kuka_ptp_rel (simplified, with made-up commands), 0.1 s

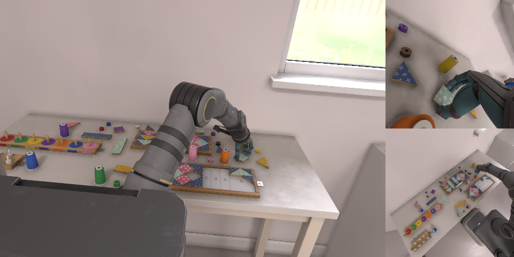R joints 27 41 -1 82 -22 22 32, 567 -285 14, 0 0 -100, 74 -68 0, 39, tips 13 13 105, 20 65 106, 5 65 105. Torso joints 452. Base. Camera -311 -109 567, 89 2 -46, 6 -100 7

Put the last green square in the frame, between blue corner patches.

GRIP(37.6)
SET_thumb({thumb_x -0.1, thumb_y 0.9, thumb_z 0.1})
SET_index({index_x 0.0, index_y 2.1, index_z 0.0})
